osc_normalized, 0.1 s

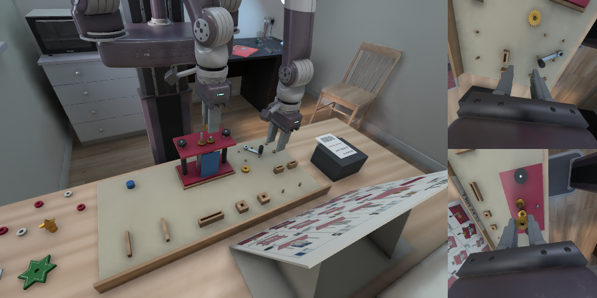R 401 1 191, 0 0 -100, -100 2 0, 25. L 441 210 94, 0 0 -100, -100 -6 0, 37. Base. Camera 815 -184 497, -67 37 -65, 44 90 5

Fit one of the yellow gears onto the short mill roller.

[0.000, 0.000, -0.011, 0.000, 0.000, 0.000, 1.00, 0.000, 0.000, 0.000, 0.000, 0.000, 0.000, 0.22, 0.000, 0.000, 0.000]
